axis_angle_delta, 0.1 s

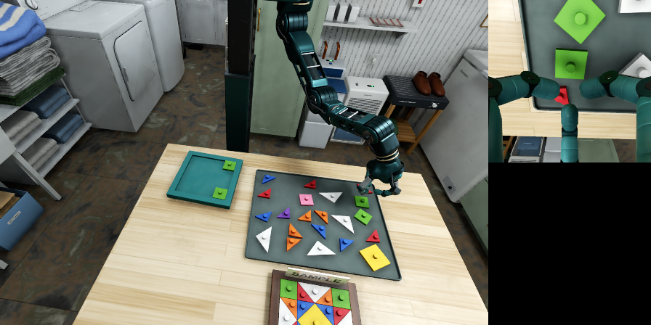R 415 -518 76, 0 0 -100, -89 45 0, 23, tips 0 -20 136, 17 10 137, -17 10 137. Base. Camera 39 -1081 732, -8 68 -73, 99 15 4

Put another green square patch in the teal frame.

position: 0.1 -0.1 -0.5; gripper: 2.4; thumb: 0.0 0.0 0.0; index: 0.0 0.0 0.0; middle: 0.0 0.0 0.0
base: 0.0 0.0 0.0
